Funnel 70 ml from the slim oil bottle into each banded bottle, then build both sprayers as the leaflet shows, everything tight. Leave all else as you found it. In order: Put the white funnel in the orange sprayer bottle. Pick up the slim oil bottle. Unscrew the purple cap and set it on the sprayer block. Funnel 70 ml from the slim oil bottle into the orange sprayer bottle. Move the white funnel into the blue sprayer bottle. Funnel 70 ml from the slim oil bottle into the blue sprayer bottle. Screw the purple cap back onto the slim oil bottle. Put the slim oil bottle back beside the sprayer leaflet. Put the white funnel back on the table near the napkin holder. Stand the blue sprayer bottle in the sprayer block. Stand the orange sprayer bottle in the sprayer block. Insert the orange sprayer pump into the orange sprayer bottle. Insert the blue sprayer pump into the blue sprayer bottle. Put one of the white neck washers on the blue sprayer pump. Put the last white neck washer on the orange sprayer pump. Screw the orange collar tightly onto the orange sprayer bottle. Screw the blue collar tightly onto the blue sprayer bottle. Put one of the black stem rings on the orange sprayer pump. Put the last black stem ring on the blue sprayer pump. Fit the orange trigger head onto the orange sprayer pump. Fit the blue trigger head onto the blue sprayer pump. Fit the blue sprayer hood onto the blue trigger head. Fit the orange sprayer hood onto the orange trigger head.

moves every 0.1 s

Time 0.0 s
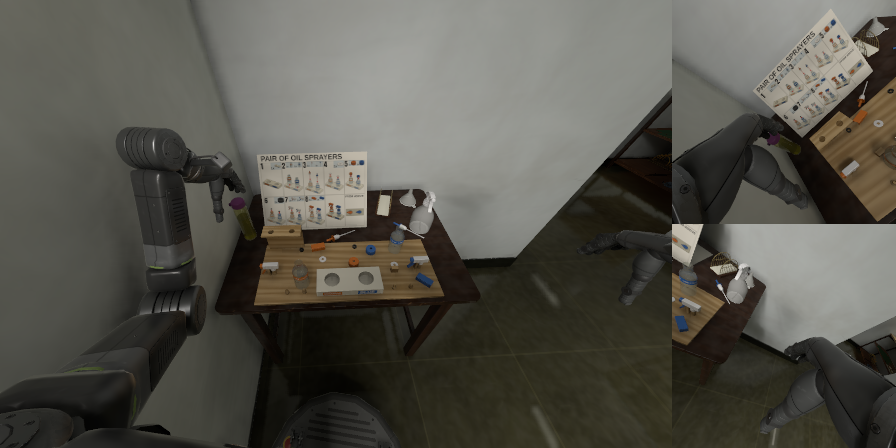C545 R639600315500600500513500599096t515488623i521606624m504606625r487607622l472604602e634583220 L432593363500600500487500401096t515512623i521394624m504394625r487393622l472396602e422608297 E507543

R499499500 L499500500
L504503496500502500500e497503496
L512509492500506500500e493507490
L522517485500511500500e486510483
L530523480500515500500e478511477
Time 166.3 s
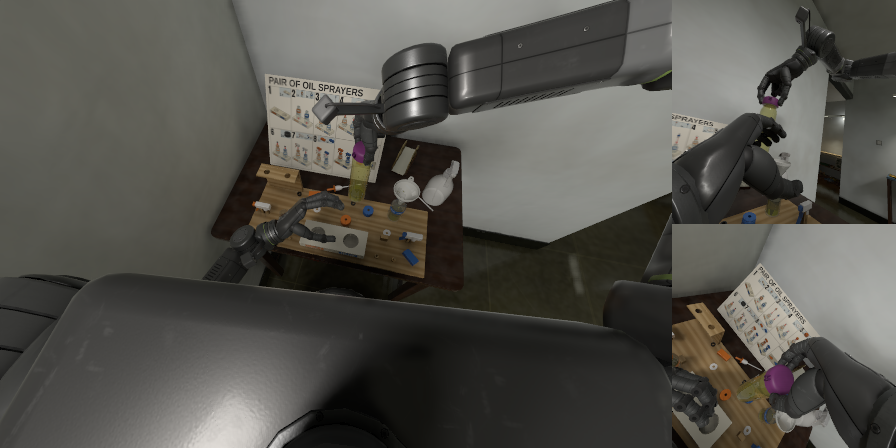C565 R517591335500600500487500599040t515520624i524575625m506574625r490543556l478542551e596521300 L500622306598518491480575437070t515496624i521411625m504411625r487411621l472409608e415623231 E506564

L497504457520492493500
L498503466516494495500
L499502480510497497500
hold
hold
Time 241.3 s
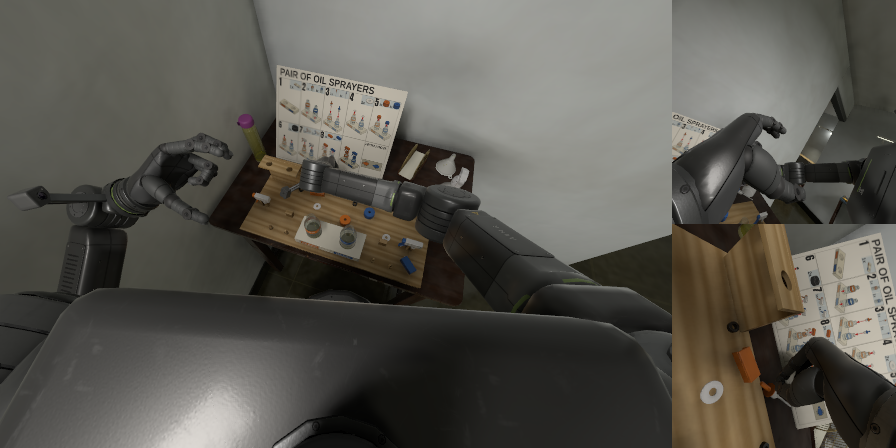C564 R497657365539591512472500596000t514539624i517548625m506544567r491540560l479539554e555596301 L454569299593501462467550420087t515504624i523403626m507402626r490460566l479461559e395610227 E504564

Rm500500497l500501498
R501500499500499499500t502509497i501493497m500500499l500500499
R501501497500497499500t501500499i499504500m500500503r500500502l500500502
R501503496500496499500t501491500i498517502m500500506r500500506l500499506
R501504495500496500500t501487500i498519501m500500506
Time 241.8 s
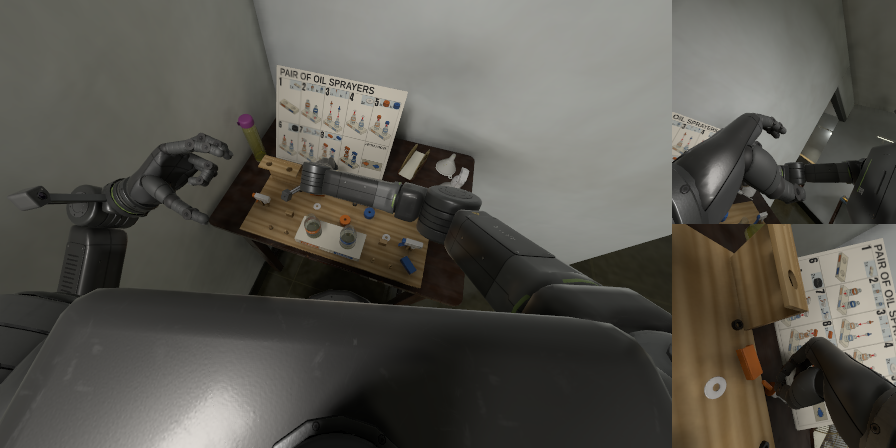C564 R497658364540591513468500595001t514535623i516558626m506544569r491540562l479539557e556596301 L454569299593501462467550420087t515504624i523403626m507402626r490460566l479461559e395610227 E504564

R501503496500497500500i498514501m500500506
R501501498500498500500t500494501m500499503r499500502l500500502
Rt500499501m500500502r499500502
hold
Rr500500501
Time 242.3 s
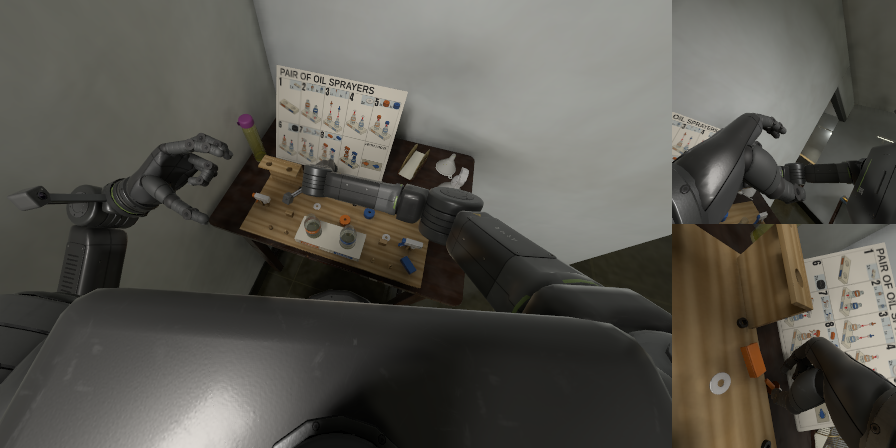C564 R497658364539591514466500594014t515527625i515567626m506543574r490540566l478539560e557597301 L454569299593501462467550420087t515504624i523403626m507402626r490460566l479461559e395610227 E504564

R502500500
R506508501501498500500
R510517502501497501500e507503498
R511521503
R509517503
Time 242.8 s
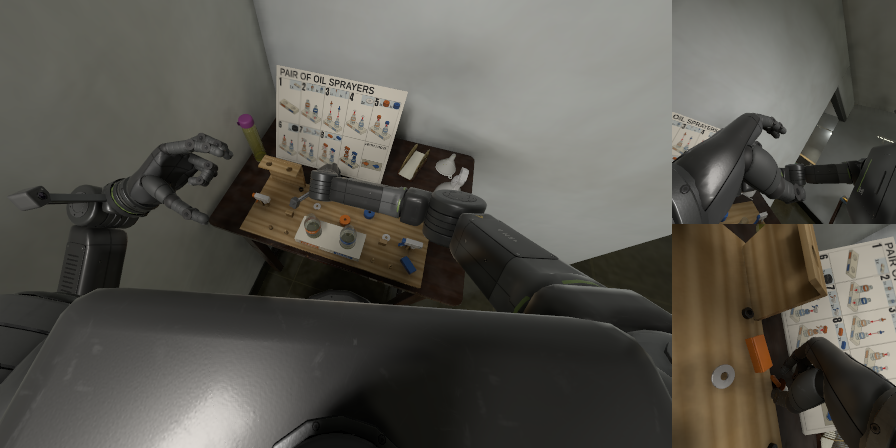C564 R500665365539591516463499593013t515527625i515567626m506544574r490540566l478539560e559598300 L454569299593501462467550420087t515504624i523403626m507402626r490460566l479461559e395610227 E504564

R505510502
hold
R503504500t502501500
hold
Rt502506500i500493500
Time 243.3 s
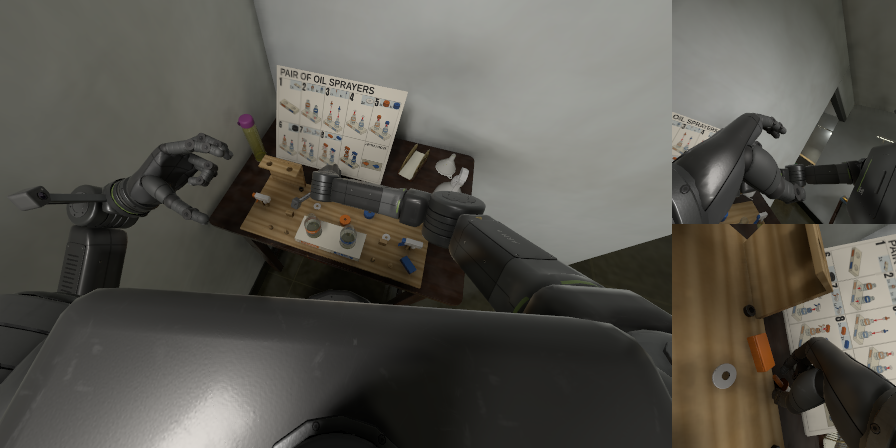C564 R500665365538591516463499593013t513527624i515567626m506544574r490540566l478539560e558598300 L454569299593501462467550420087t515504624i523403626m507402626r490460566l479461559e395610228 E504564

hold
Ri501492500
Rt502507500i501493500
Rt502507499i501493499
Rt503508499i501493499
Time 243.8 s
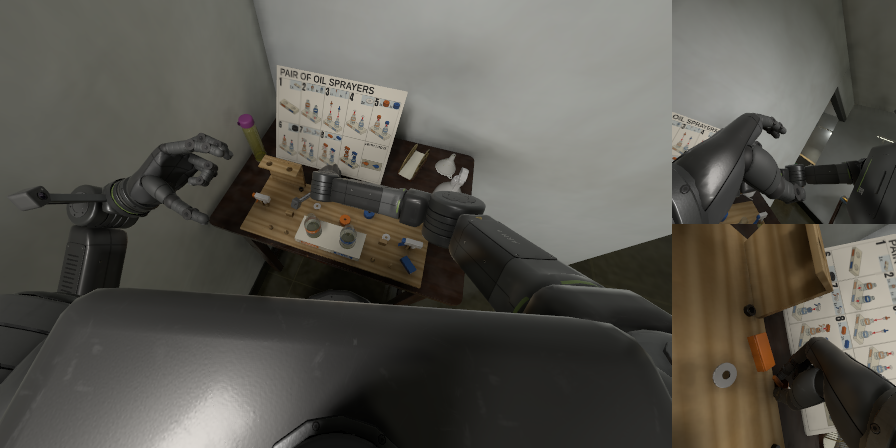C564 R500665365538591516463499593003t512531625i516555626m506544574r490540566l478539560e558598300 L454569299593501462467550420087t515504624i523403626m507402626r490460566l479461559e395610228 E504564

Rt503508499
Ri500497500
Rt503507500
Rt503505499i500497499
Rt504509497i501492497m500500499r500500499l501500498
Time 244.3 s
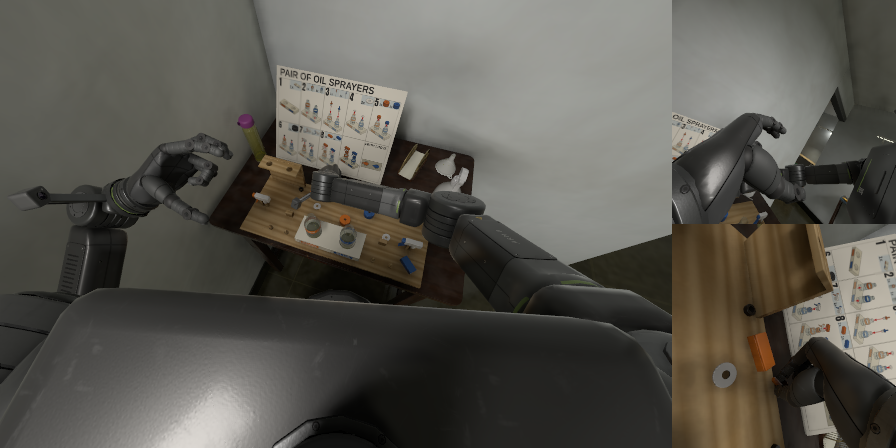C564 R500665365538591516463499593000t512534625i517552626m506544574r490540566l478539560e558598300 L454569299593501462467550420087t515504624i523403626m507402626r490460566l479461559e395610228 E504564

Rt504513496i502489496m500500497r500500497
Rt504514496l501500497
Rt504509498i501495498m500500497r500500497
R501498499m500500497r500500497l501500497
R499489498i501494498m500500497
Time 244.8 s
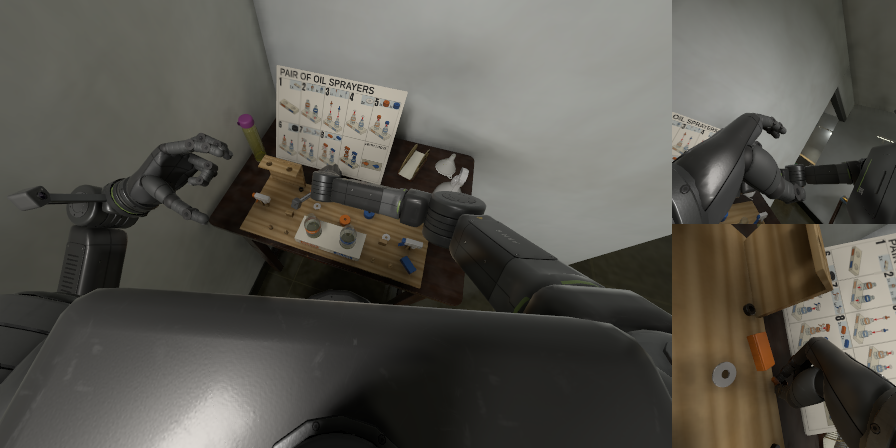C564 R500665365538591516463499593000t513536624i517551625m506544569r490540561l479539556e559598300 L454569299593501462467550420087t515504624i523403626m507402626r490460566l479461559e395610227 E504564

R495480498m500500497r500501498l500501498
R492474497t502506498i501494498
R493479497t501507498i501493498m500501497r500501498l500501499
R496488498t501508497i501492497r500501498l500501498
Rt502509497i502491496m500501497r500501498
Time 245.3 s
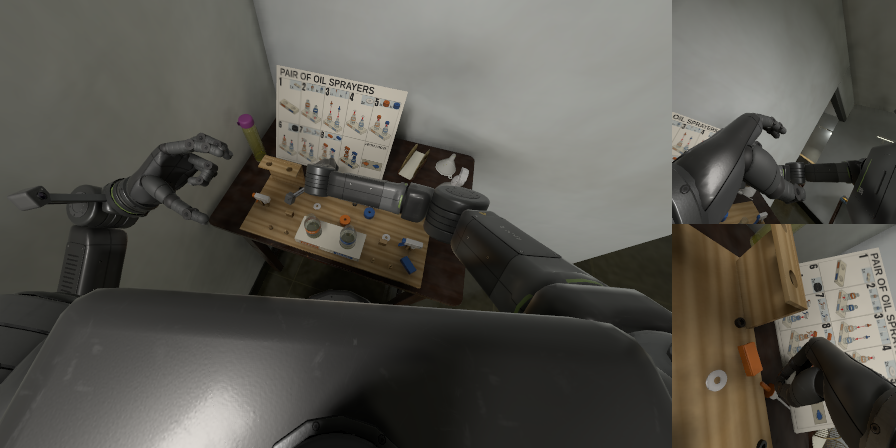C564 R497657364538591516463499593000t514539624i517549625m506545565r490541559l479541553e559596301 L454569299593501462467550420087t515504624i523403626m507402626r490460566l479461559e395610227 E504564

Rt502510497i502490496r500501498l500501498
Rm500500498
Ri501491497
R501501498500499500500t501504498i500498499m500499502r500500501l500500501
R501502496499498500500t501495500i499510501m500499507r500500504l501499504
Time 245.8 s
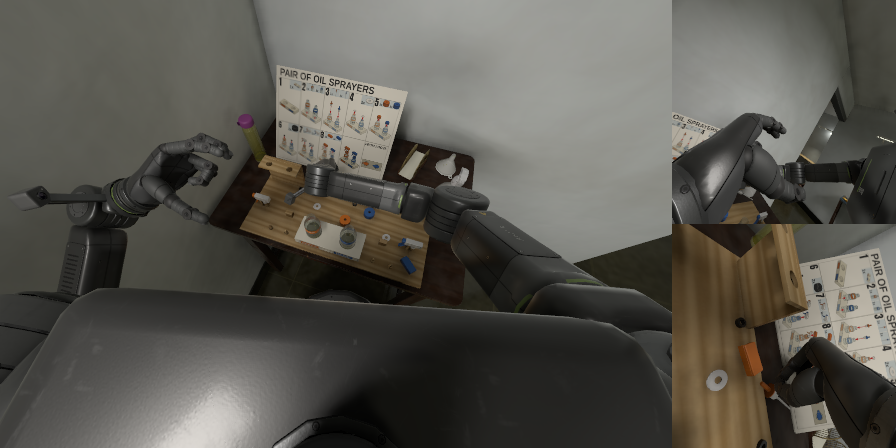C564 R497657363538591516463499593000t514538624i518548625m506544564r490542558l478541552e559596301 L454569299593501462467550420087t515504624i523403626m507402626r490460566l479461559e395610227 E504564

R502503495499498500500t501489500i498520502m500500508r500497505l501498507
R502503496499498500500t501489501i498517501m500500506r500499507
Ri498511500m500500505l500499504
Rt500497500m500500502
Rm500500502
